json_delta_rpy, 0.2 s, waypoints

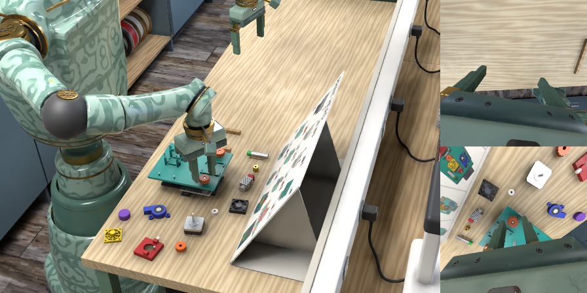R 488 -207 87, 0 0 -100, -63 -78 0, 33. L 432 317 151, 1 0 -100, -29 -96 0, 110. Base. Camera 973 -1252 1055, -31 73 -61, 94 34 -6

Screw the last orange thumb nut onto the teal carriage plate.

{"right": {"position": {"x": 0.7, "y": -14.4, "z": 12.0}, "rotation": {"roll": 0.0, "pitch": -0.2, "yaw": 12.4}}, "left": {"position": {"x": -0.4, "y": 0.0, "z": 0.2}}, "base": {"forward": -0.1, "left": -0.1, "turn_left": 0.0}}
